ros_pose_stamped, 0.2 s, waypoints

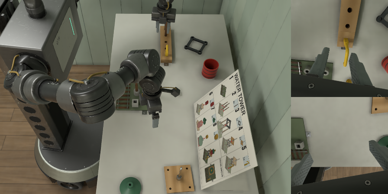R 510 -210 993, 0 0 -100, 35 -94 0, 110. L 498 299 949, 0 0 -100, 100 0 0, 40. Base. Camera 582 -835 1989, -9 57 -82, 99 14 0
right_pose: {position: {x: 0.5098, y: -0.2096, z: 0.9928}, orientation: {x: 0.984, y: 0.178, z: 0.000, w: 0.000}}
right_gripper: {position: 0.1100}
left_pose: {position: {x: 0.4981, y: 0.2993, z: 0.9487}, orientation: {x: 0.707, y: 0.707, z: -0.002, w: 0.002}}
left_gripper: {position: 0.0399}
base: {forward: 0.0000, left: 0.0000, turn_left: 0.000}

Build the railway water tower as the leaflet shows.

right_pose: {position: {x: 0.5100, y: -0.2099, z: 0.9924}, orientation: {x: 0.984, y: 0.177, z: -0.001, w: 0.001}}
left_pose: {position: {x: 0.5017, y: 0.3650, z: 0.9366}, orientation: {x: 0.707, y: 0.707, z: 0.001, w: 0.000}}
